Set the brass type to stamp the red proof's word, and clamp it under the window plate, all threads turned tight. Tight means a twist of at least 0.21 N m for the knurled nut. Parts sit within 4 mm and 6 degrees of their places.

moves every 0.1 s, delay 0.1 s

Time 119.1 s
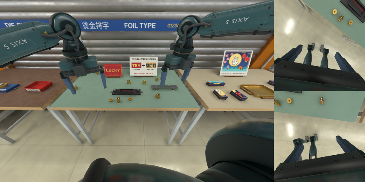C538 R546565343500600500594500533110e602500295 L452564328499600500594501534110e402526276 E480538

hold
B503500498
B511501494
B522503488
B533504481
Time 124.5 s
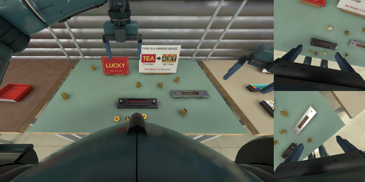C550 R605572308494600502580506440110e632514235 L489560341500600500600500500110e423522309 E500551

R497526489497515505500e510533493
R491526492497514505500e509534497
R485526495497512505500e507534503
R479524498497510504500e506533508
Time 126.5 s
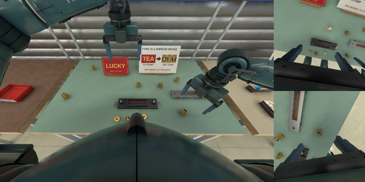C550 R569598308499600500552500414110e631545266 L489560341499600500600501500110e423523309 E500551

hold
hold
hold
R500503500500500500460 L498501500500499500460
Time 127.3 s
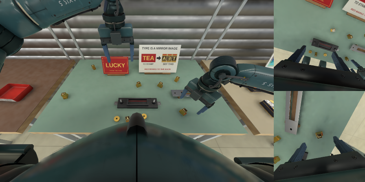C550 R568608309500600499551500414082e630547267 L479564340499600500598501519079e414525306 E500551

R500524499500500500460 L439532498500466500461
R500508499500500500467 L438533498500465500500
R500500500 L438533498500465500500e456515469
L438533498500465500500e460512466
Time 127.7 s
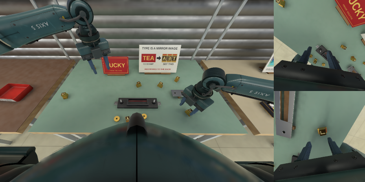C550 R568614308500600499551500414046e630549267 L453578340499600501576500564043e394533295 E500551

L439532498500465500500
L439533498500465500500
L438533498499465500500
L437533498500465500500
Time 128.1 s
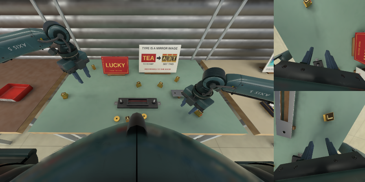C550 R568614308500600499551500414040e630549267 L427592339500600500534500594040e380538280 E500551

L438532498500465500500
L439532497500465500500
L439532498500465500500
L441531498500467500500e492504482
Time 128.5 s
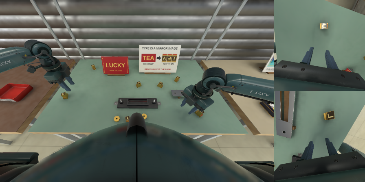C550 R568614308500600499551500414040e630549267 L400606338500600500483500598040e374543268 E500551

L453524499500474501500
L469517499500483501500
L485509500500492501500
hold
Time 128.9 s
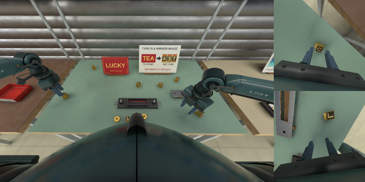C550 R568615308500600499551499414040e630549267 L386614337500600499456501590040e373545265 E500551

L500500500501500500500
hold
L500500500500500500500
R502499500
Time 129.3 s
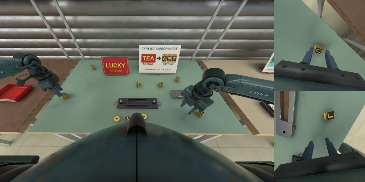C550 R568615308500600499551499414040e630549268 L386614337500600500456500590040e372545265 E500551

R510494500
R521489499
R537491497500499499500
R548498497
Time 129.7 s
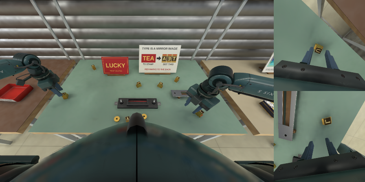C550 R577611308500600499551499414040e633547260 L386614337500600500456500590040e373545265 E500551

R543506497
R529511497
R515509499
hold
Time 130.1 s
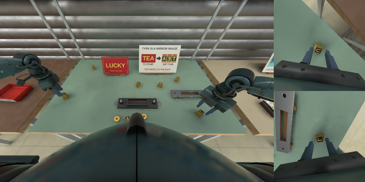C550 R590615307500600499551499414040e636545249 L386614337500600500456500590040e373545265 E500551

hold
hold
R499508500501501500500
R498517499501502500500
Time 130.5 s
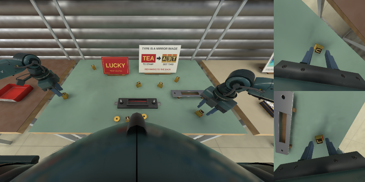C550 R590616307500600500551500414040e636545249 L386614337500600500456500590040e373545265 E500551

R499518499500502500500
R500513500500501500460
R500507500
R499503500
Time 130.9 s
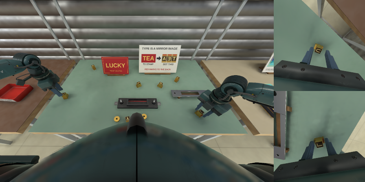C550 R590622306500600500549500413028e636546250 L386614337500600500456500590040e373545265 E500551

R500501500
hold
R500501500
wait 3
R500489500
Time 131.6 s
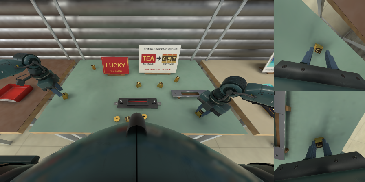C550 R590622307500600500549500413021e636547250 L386614337500600500456500590040e373545265 E500551

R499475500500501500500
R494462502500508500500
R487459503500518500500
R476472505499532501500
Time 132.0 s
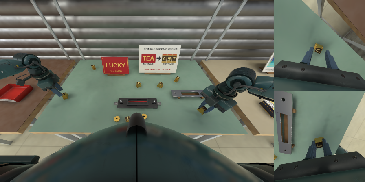C550 R587608307500600500538500407021e636545250 L386614337500600500456500590040e372545265 E500551

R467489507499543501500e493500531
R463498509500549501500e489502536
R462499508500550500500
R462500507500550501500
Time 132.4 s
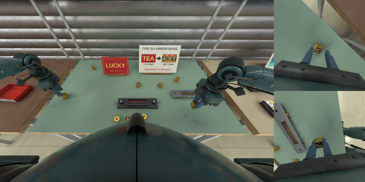C550 R573606310500600499472500404021e632546264 L386615337500600500456500590040e373545265 E500551

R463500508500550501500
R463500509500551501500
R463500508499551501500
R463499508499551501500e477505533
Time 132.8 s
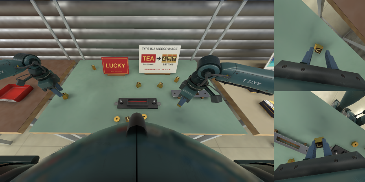C550 R557606314500600500415500447021e623550279 L386615337500600500456500590040e373545265 E500551

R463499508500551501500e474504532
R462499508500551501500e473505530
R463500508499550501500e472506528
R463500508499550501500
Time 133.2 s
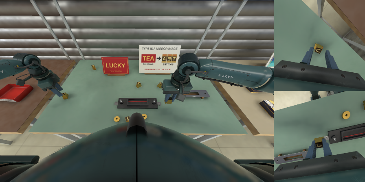C550 R541606318499600500402500518021e612552292 L386615337500600500456500590040e373545265 E500551

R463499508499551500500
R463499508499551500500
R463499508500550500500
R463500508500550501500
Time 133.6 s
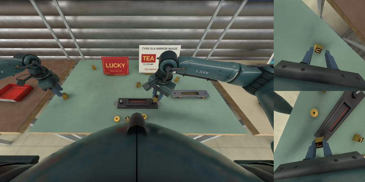C550 R525606321500600500439500579021e598555302 L386615337500600500456500590040e373545265 E500551

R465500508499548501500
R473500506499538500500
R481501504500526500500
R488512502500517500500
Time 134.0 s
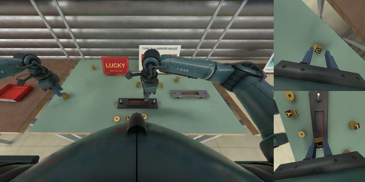C550 R513606324500600500490500600021e587557307 L386615337500600500456500590040e373545265 E500551

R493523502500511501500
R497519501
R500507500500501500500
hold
